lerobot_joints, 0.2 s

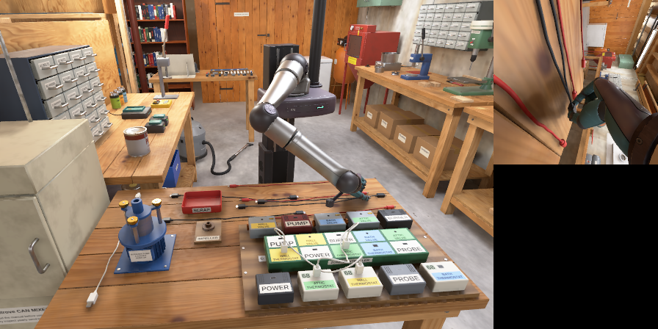R joints 38 109 57 84 142 -60 4, 385 196 25, 8 75 -65, -99 11 0, 4, tips 15 33 124, 15 61 126, 7 44 66, -10 40 59, -21 40 53. Torso joints 905. Base. Camera 1221 -490 670, -87 21 -45, 25 97 -1
{"j1.pos": 38.3, "j2.pos": 108.9, "j3.pos": 56.6, "j4.pos": 83.6, "j5.pos": 141.9, "j6.pos": -59.5, "j7.pos": 4.1, "grip.pos": 4, "thumb_x.pos": 15.1, "thumb_y.pos": 33.0, "thumb_z.pos": 124.3, "index_x.pos": 15.4, "index_y.pos": 60.6, "index_z.pos": 125.6, "middle_x.pos": 6.8, "middle_y.pos": 44.0, "middle_z.pos": 66.4, "ring_x.pos": -9.6, "ring_y.pos": 40.0, "ring_z.pos": 58.7, "little_x.pos": -21.1, "little_y.pos": 39.6, "little_z.pos": 53.4, "t1.pos": 904.8, "forward.pos": 0.0, "left.pos": 0.0, "turn_left.pos": 0.0}

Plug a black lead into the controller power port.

{"j1.pos": 36.7, "j2.pos": 99.6, "j3.pos": 57.7, "j4.pos": 89.0, "j5.pos": 140.0, "j6.pos": -60.6, "j7.pos": 8.7, "grip.pos": 0, "thumb_x.pos": 16.4, "thumb_y.pos": 48.6, "thumb_z.pos": 119.4, "index_x.pos": 17.5, "index_y.pos": 45.7, "index_z.pos": 120.6, "middle_x.pos": 6.8, "middle_y.pos": 43.9, "middle_z.pos": 64.6, "ring_x.pos": -10.0, "ring_y.pos": 40.9, "ring_z.pos": 56.6, "little_x.pos": -21.1, "little_y.pos": 40.3, "little_z.pos": 52.2, "t1.pos": 905.0, "forward.pos": 0.0, "left.pos": 0.0, "turn_left.pos": 0.0}
